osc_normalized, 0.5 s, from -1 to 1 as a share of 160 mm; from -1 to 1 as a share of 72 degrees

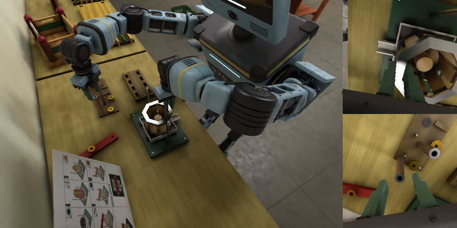R 640 -258 978, 0 0 -100, -82 -58 0, 42. L 397 -41 953, 0 -1 -100, 99 -11 0, 14. Base. Camera 687 383 1566, -36 -50 -79, -83 55 3

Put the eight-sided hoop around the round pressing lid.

[0.000, 0.000, 0.000, 0.000, 0.000, 0.000, 0.24, -0.001, 0.000, -0.025, 0.000, 0.000, 0.000, 1.00, 0.000, 0.000, 0.000]
